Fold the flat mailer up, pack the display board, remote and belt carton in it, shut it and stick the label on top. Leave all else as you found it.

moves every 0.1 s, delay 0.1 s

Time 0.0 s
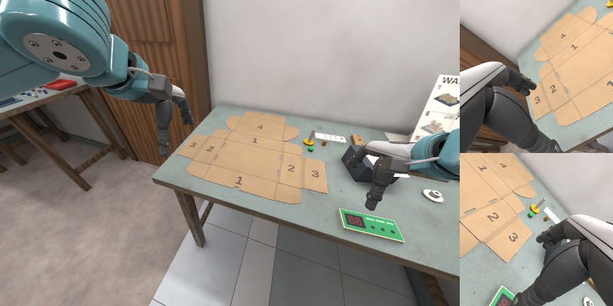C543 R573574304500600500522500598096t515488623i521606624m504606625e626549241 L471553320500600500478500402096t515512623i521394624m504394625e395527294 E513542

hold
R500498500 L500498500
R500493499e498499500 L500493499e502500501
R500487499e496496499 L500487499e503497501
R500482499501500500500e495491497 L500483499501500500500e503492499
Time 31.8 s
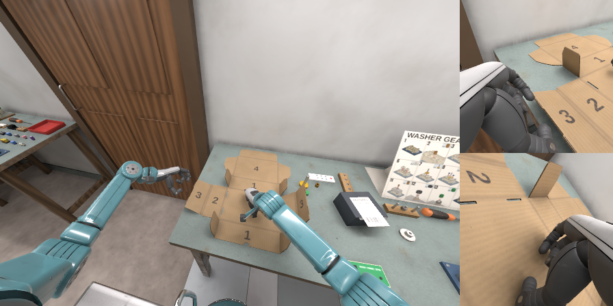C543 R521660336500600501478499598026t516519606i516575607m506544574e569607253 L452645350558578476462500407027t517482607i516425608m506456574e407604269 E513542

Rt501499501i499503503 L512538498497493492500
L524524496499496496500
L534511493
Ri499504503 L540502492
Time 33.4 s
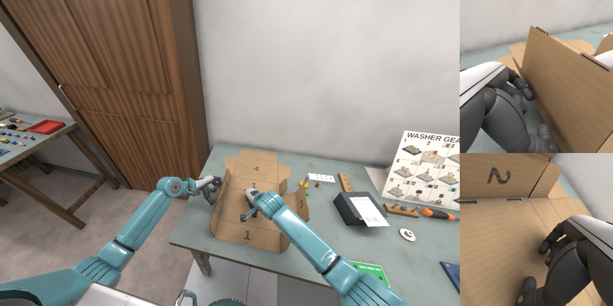C543 R521660336500600501478499598026t516519606i516575607m506544574e570607253 L486648342558580483471501404027t517482607i516425607m506456574e423613262 E513542

L461478504504503512500
Ri499507503 L466474496505506513500
Rt502499502 L474479485505510512500
L483486476505514510500
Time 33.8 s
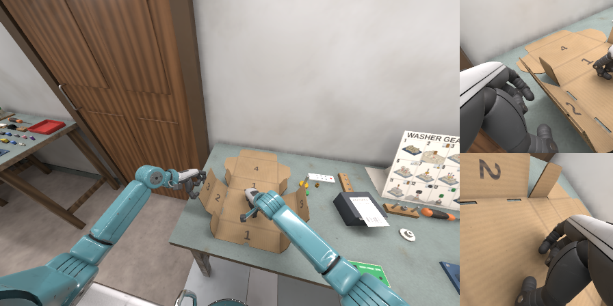C543 R521660336500600501478499598026t516519606i516575607m506544574e570607253 L468638341539591486462502407027t517482607i516425607m506456574e409608262 E513542

L487489472505516509500
L488489472505516509500
L488490473505516509500
L489490472505516509500
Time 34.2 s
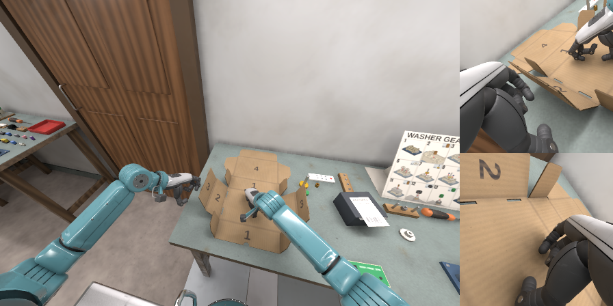C543 R521660336500600501478499598026t516519606i516575607m506544574e570607253 L463633330525596486444502417027t517482607i516425607m506456574e400604259 E513542

Ri499508503 L488490472505515509500
L489490474505514508500
Ri498508503 L493495484503509505500
hold
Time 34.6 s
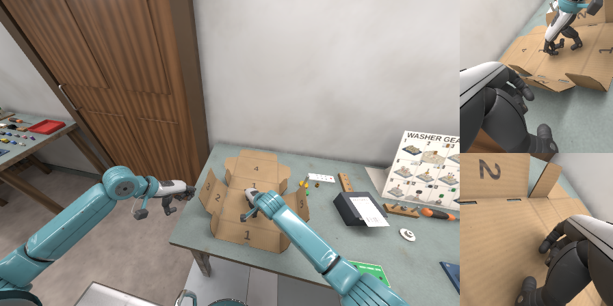C543 R521660336500600501478499598026t516519606i516576607m506544574e570607253 L458629318509599491427501432027t517482607i516425607m506456574e389596254 E513542

Rt502498502 L500501501499501500500
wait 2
Ri498506504
Lt500501503i500497506m500500504
Lt502508512i500487515m499499521
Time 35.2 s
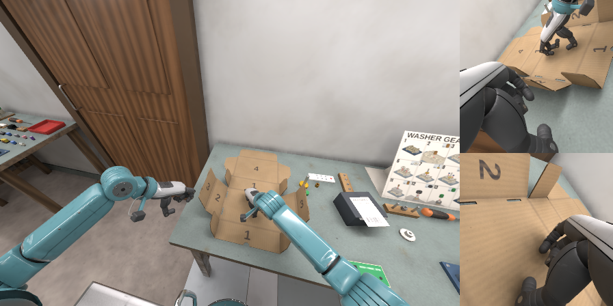C543 R521660336500600501478499598027t516518606i516576607m506544574e570607253 L458629317509599490426500432027t517482607i516425607m506456574e389596254 E513542

Lt500519516i502477515m498478541
Lt498526511i504476508m498445543
Lt498521504i505486502m499448527
Rt502500502i498506503 Lt500510500m500463508
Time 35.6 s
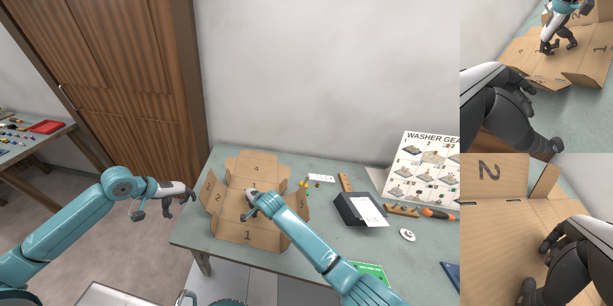C543 R521660336500600502478498598027t516518607i516575608m506544574e570607253 L458629317509599490426500432069t517501623i518400624m504433618e389596254 E513542

Lt499504499i501499500m500483500
Ri499506502
Rt503500501 Li500499500
hold
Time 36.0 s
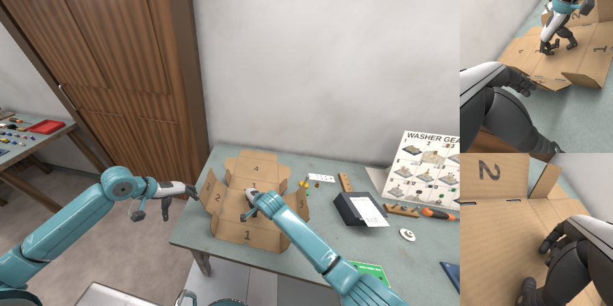C543 R521660336500600502478498598027t516518607i516576608m506544574e570607253 L458629318509599490426500432096t515512623i521395624m504394626e389596254 E513542

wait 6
Ri499505503
L502501501501502501500t500488502i500505501m500505500
L507501499502507502500t500483502i500511501m500511500
L510502498503510503500t500484501i500512501m500512500
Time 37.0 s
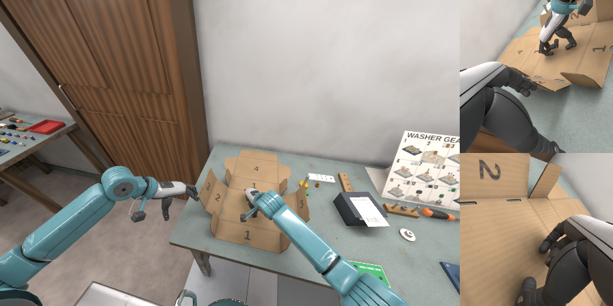C543 R521660336500600502478498598027t516518606i516576608m506544574e570607253 L459629317507599491424500436087t515502624i521401625m504400625e390596255 E513542

L511503498503511504500t500488500i500512500m500512500
L511502498503511504500t500489500i500511500m500512500
L511502497503511503500t500486500i500511500m500512500e506504508
Ri499504503 L511503497503511503500t500487500i500511500m500512500
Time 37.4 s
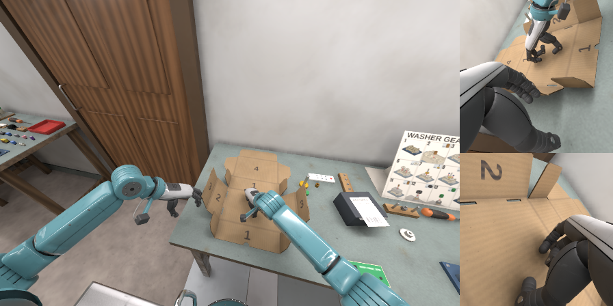C543 R521660336500600502478498598027t516518606i516576608m506544574e570607253 L463630316501600495414498449055t515486625i521416626m504416626e391597259 E513542

L511503498503510503500i500511500m500512500
L510502498503510504500t500498500i500507500m500505500
L510502497503511504500t500498500i500505500m500506500
L511502497503511503500t500498499i500503499m500502499
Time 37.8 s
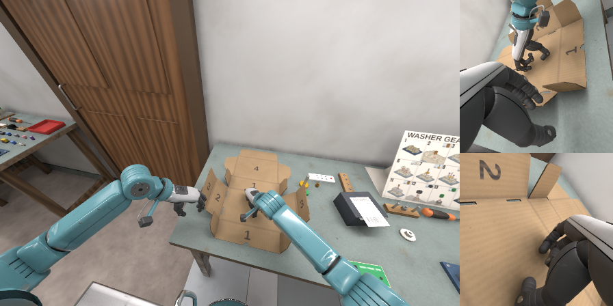C543 R521660336500600502478498598027t516518606i516576608m506544574e570607253 L467631314495600501407496463037t515479625i521427626m504426626e394597263 E513542

L511503497503511503500t501489498i500508499m500505499
L510503497503511504500t500499500i500502500m500501500
L510502498504511504500t501494499i500505500m500503500
Rt502501502 L511502498503511503500t500505501i500497501m500499501
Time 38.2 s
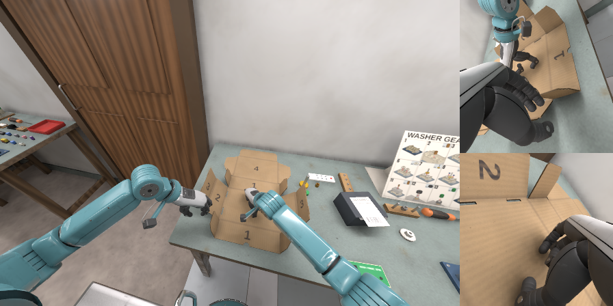C543 R521660336500600502478498598027t516518606i516575608m506544574e570607253 L471631313491599506403492476028t515473624i521431625m504429625e396598266 E513542

L511503497503511503500m500499500
Rt502501501 L510503497503510504500i500497500
L510503497503510504500
L510502497503511503500
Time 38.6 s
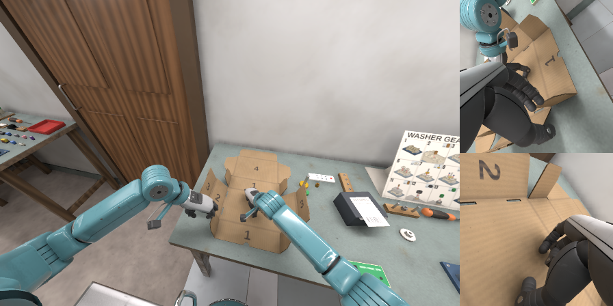C543 R521660336500600502478498598027t516518607i516576608m506544574e570607253 L476632312487598513401488491033t515477624i521429626m504429625e399599269 E513542

L511502497503511503500
L510503497503511504500
Ri499504502 L510503497503511504500
L508502498503508503500
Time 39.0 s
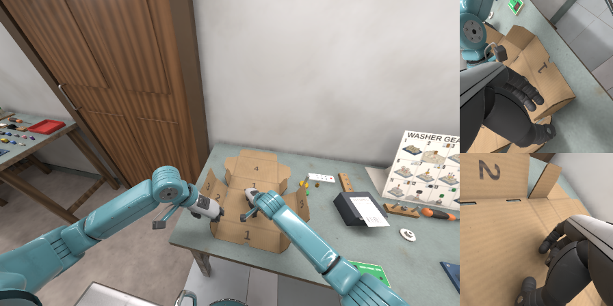C543 R521660336500600502478498598026t516518606i516576608m506544574e570607253 L480633310484597520402482507033t515477624i521429625m504429625e403600273 E513542

L504501499501504501500
hold
hold
hold
L502513501t500499500i500501500m500501500
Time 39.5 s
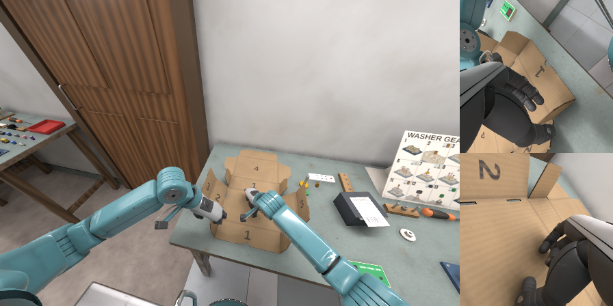C543 R521660336500600501478499598026t516518606i516576607m506544574e570607253 L482633310484596523403481512033t515477624i521429625m504429625e405600275 E513542

L505526500t500492499i500504500m500502500
L506531500t500497500i500502500
Ri499503503 L506528500500500501500t500497500i500502500
L507518499501500504500t501490497i500507498m500504499
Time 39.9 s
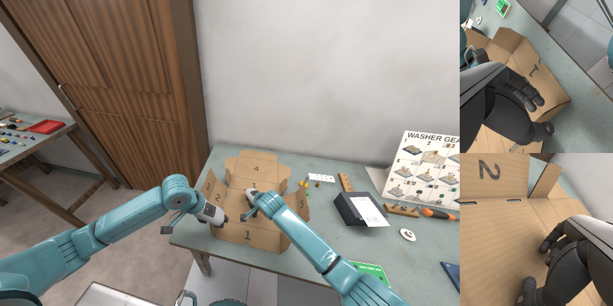C543 R521660336500600501478499598026t516518606i516576607m506544574e570607253 L483643309483596522403480512027t515473624i521432625m504431625e407603272 E513542

Rt502501502 L508506499501500506500t500497500i500505500m500504500
L505500500501500504500t500498501m500504501
L502500501i500502501m500504501
Lt500498500i500504500m500505500
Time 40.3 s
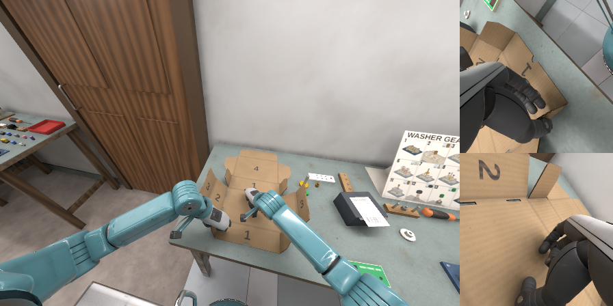C543 R521660336500600502478498598026t516518607i516575608m506544574e570607253 L486646309478595524404474512018t516469624i521437625m504435626e411604273 E513542

Ri499503502 Lt500495500i500505500m500506500
Li500505500m500506500
Rt502501501 Lt499496500i500505500m500505500
Lt499495500i500505500m500506500
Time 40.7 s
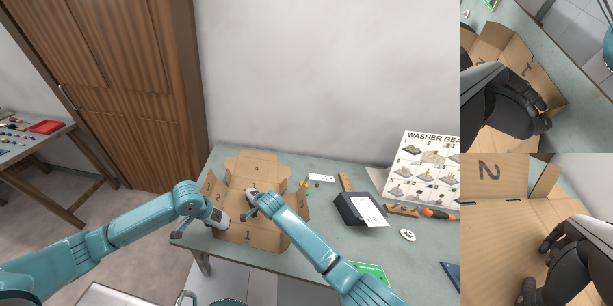C543 R521660336500600501478499598026t516518607i516575608m506544574e570607253 L486646309478595524404475512007t516465624i521442625m504442626e411604273 E513542

Lt500495500i500505500m500506500
Lt500498499m500501499
Lt501488495i500508496m500504497
Lt503477490i499514493m501507495
